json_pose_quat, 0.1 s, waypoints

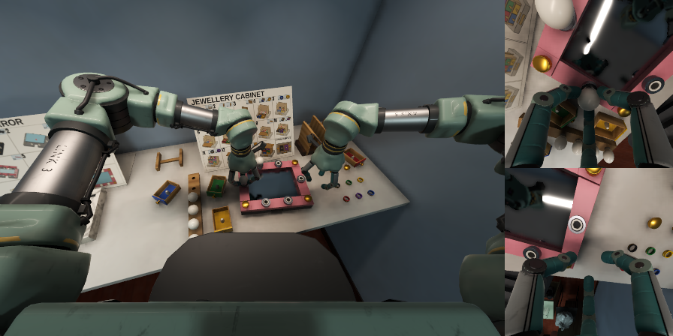R 447 -232 906, 2 -4 -100, -9 -100 4, 43, tips 0 -29 147, 26 15 147, -26 15 147. L 465 31 876, 1 0 -100, -35 -94 0, 27, tips 0 22 145, 18 -10 145, -19 -10 145. Base. Head 0 50. Camera 100 -1 1380, 64 0 -77, 0 -100 0
{"right": {"position": [0.447, -0.232, 0.906], "rotation": [0.020, 0.999, -0.043, 0.010], "gripper": 0.043, "thumb": [0.000, -0.029, 0.147], "index": [0.026, 0.015, 0.147], "middle": [-0.026, 0.015, 0.147]}, "left": {"position": [0.465, 0.031, 0.876], "rotation": [0.001, 0.984, -0.176, 0.005], "gripper": 0.027, "thumb": [0.000, 0.022, 0.145], "index": [0.018, -0.010, 0.145], "middle": [-0.019, -0.010, 0.145]}, "base": [0.000, 0.000, 0.000], "head": [-0.001, 0.873]}

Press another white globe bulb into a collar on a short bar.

{"right": {"position": [0.449, -0.231, 0.905], "rotation": [0.020, 0.999, -0.042, 0.010], "index": [0.026, 0.014, 0.147]}, "left": {"position": [0.465, 0.033, 0.880], "rotation": [0.000, 0.985, -0.173, 0.001], "gripper": 0.013, "thumb": [0.000, 0.002, 0.136], "index": [-0.006, 0.004, 0.130], "middle": [0.006, 0.004, 0.130]}, "head": [-0.004, 0.872]}
